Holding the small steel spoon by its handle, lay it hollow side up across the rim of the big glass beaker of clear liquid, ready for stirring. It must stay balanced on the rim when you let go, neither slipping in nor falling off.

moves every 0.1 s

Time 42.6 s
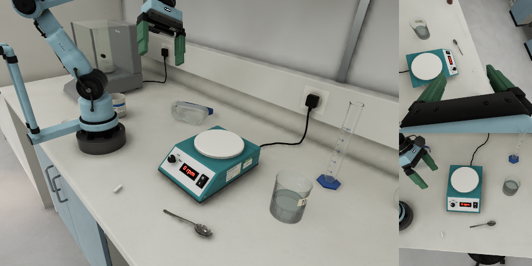C530 R481543414506578438423464448094

R500500500500500500460
R500502498500504497460
R500505495501509491460
R500508492503516484460
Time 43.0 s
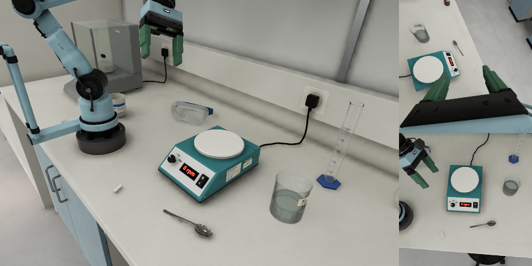C530 R481544413507578438416471454070

R500511489504523478460
R500514486505529473500
R499517483506534469500
R499518482508537466500
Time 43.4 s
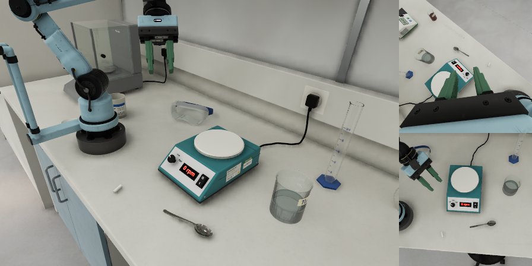C530 R481550407512579440401509492037

R500518482509539465500
R500517483510539466500
R500517484510539467500
R500517484511538467500
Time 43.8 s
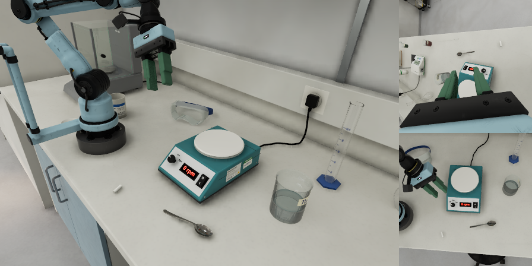C530 R481557400518580443425549545037

R501517484512539467500
R501517484513539468500
R500517484513539468500
R500517484514539468500
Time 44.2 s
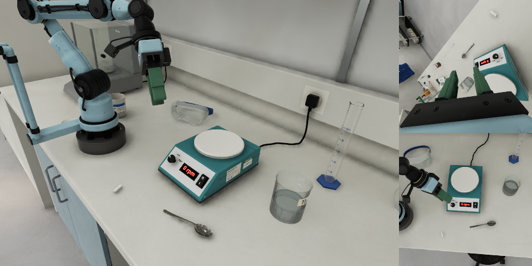C530 R481564394524580446486559580037

R501517485515539469500
R501516485515539470500
R501516485516539470500
R501517486517539470500
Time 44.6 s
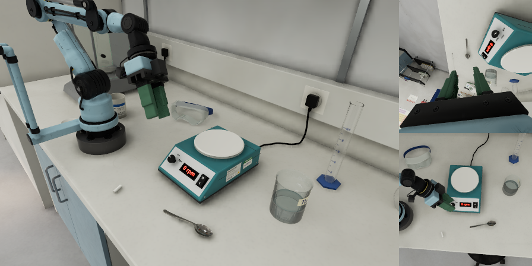C530 R482570388530580448551532580037

R501517486518539470500
R501517486518539471500
R501517486519539471500
R502517487520539472500
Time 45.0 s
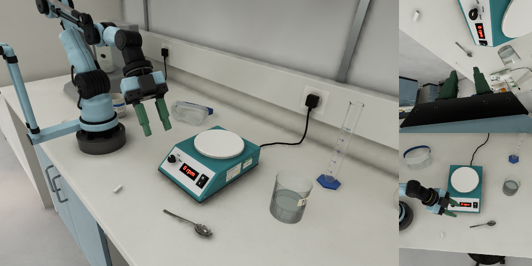C530 R482577382535580451590486542037

R502517486521538472500
R502517487521538473500
R502517487522539473500
R503518487522538473500
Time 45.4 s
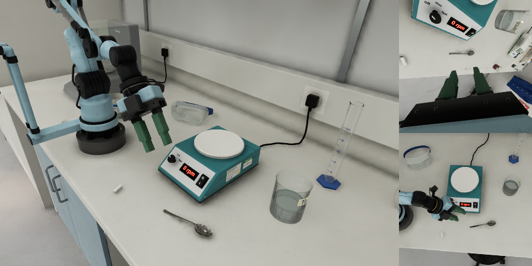C530 R483584377541579455584448484037

R503519487523538473500
R503519487524538474500
R503519488525538475500
R504520488526538475500
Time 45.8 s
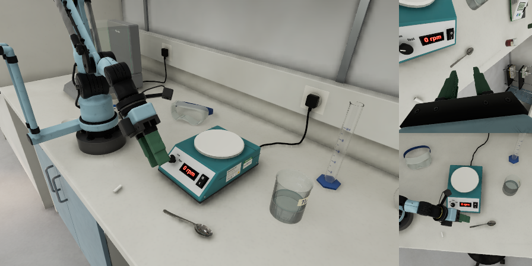C530 R484592371546578458539440430037

R505521488527537476500
R506521488527537476500
R506522489528537477500
R506521491526534479500
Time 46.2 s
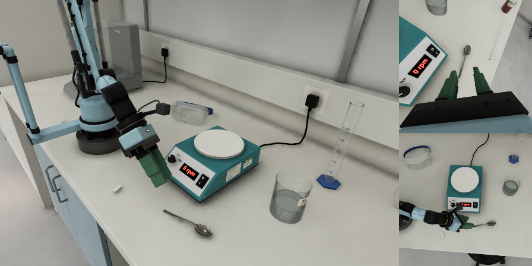C530 R487601367552577462480468407037

R506519493524530481500
R505516495520524485500
R505512497515518489500
R503507498509511494500
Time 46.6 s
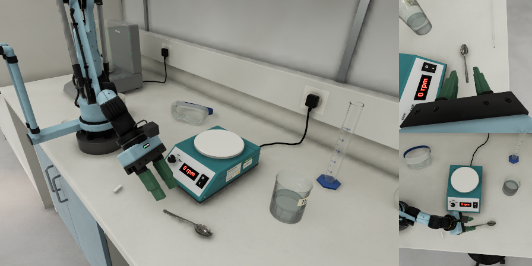C530 R489607365555575465448498414037

R502503499504505497500
R500501500
hold
hold
R506507496
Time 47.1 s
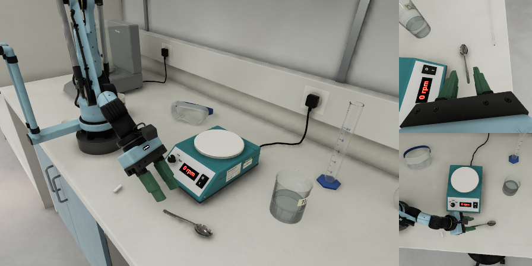C530 R489607365556575465446500416037

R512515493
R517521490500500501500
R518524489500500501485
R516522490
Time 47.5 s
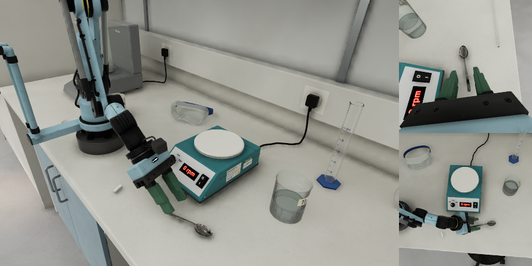C530 R495615361555576465446500416037

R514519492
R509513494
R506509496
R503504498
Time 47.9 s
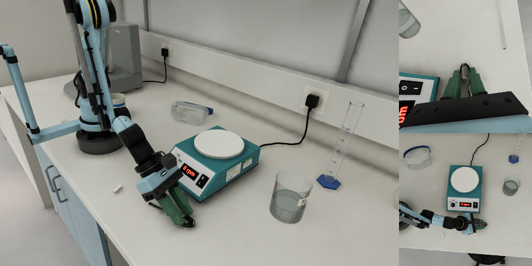C530 R499621359555576465446500416023

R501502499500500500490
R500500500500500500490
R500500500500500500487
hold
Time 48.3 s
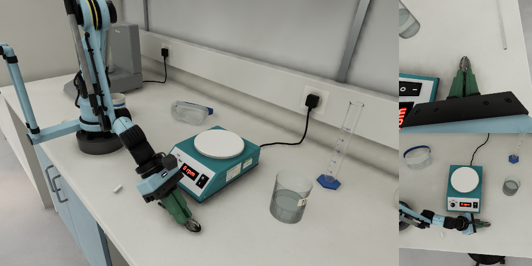C530 R499621359555576465446500416005

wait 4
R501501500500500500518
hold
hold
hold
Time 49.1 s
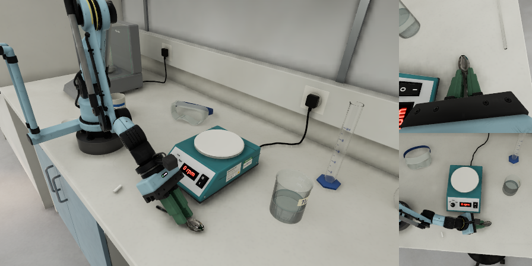C530 R499621359555576465446500416021

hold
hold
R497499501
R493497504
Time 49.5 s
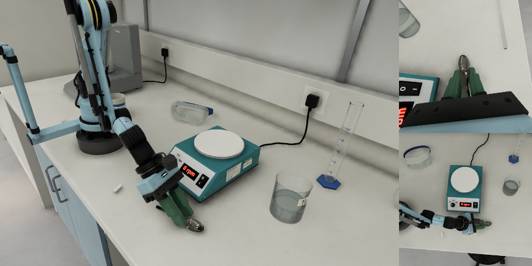C530 R499621359555576465446500416022

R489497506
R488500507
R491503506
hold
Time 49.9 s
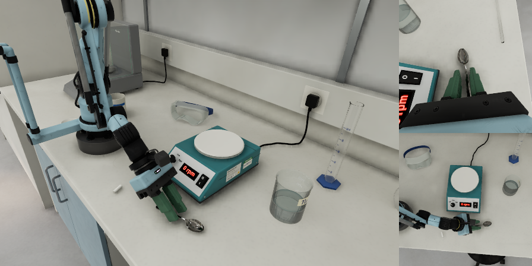C530 R495621361555576465446500416022

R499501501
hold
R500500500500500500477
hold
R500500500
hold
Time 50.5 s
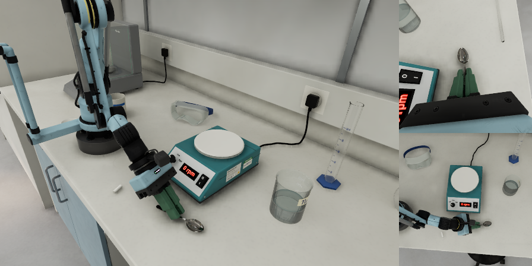C530 R495621361555576465446500416006

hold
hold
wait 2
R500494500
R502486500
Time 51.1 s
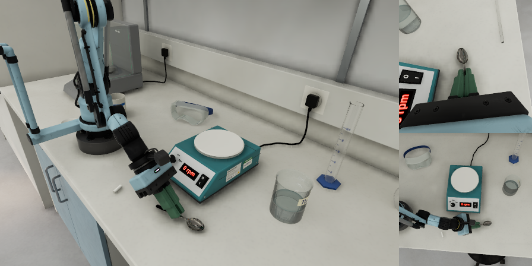C530 R495619361555576465446500416005

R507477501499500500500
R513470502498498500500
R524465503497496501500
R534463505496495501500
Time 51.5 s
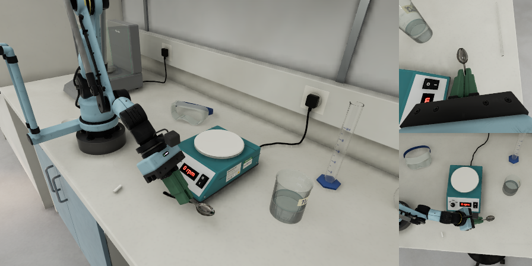C530 R502607362555576465449497414005

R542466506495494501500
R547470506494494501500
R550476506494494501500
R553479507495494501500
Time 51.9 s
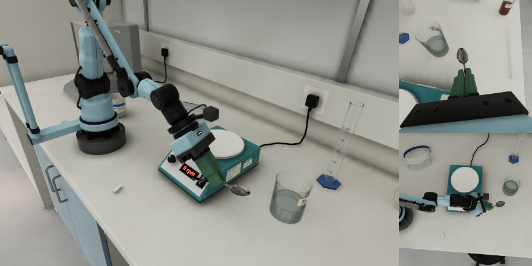C530 R520596365556574463457489411005

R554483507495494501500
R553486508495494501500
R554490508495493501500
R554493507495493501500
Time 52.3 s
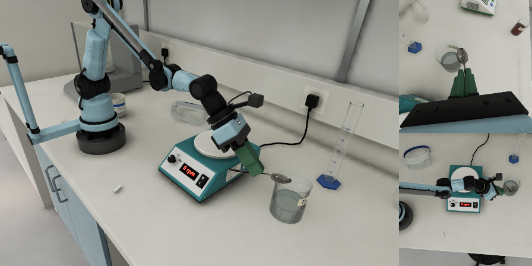C530 R542591367558573464465482408005

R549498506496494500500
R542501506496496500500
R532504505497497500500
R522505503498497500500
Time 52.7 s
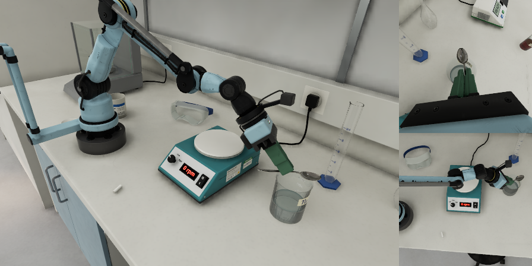C530 R557591370559572463470477407005

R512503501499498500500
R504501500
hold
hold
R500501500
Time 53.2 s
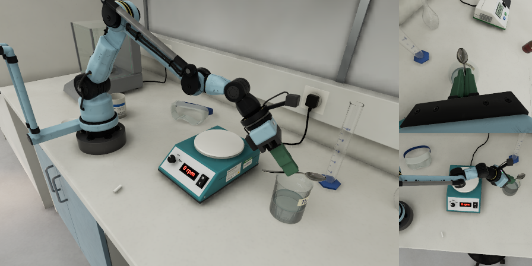C530 R559592370560572464471477407005

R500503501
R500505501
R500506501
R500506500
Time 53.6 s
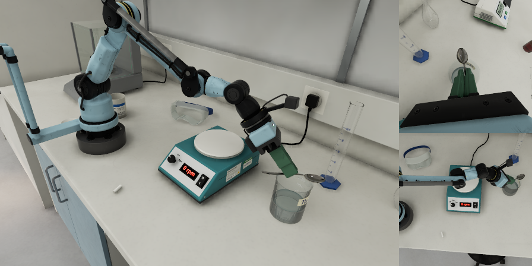C530 R559594370560572464471477407005

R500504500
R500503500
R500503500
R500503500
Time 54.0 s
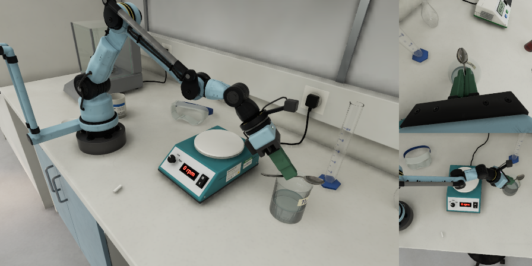C530 R559595370560571464471477407005

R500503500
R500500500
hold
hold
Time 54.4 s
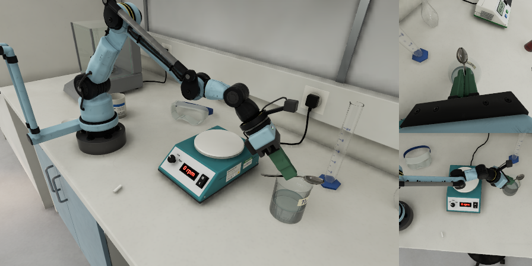C530 R559595370560572464471477407005

hold
hold
hold
R500500500500500500517
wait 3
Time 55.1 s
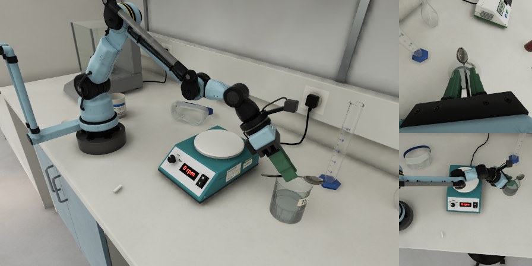C530 R559595370560572464471477407022

hold
hold
R500498500
R499494500
R498488501
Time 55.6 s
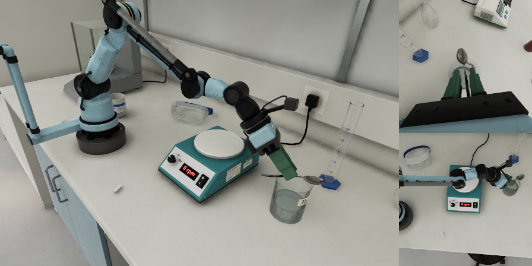C530 R559594370560572464471477407022

R497481502
R494475504500500500540
R490469507500500500540
R485466509500500500540
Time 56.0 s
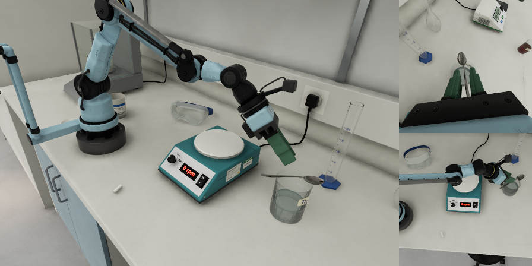C530 R556583372560572464471477407022

R482465511500500500540
R482468511500500500540
R485475509500500500535
R489483507
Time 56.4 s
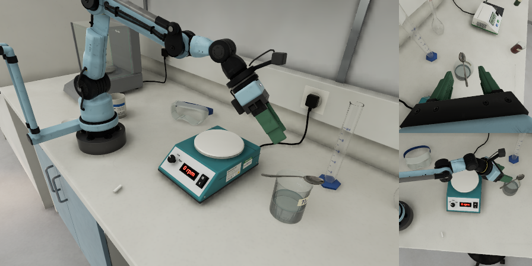C530 R550571376560572464471477407062

hold
hold
R500500500
hold
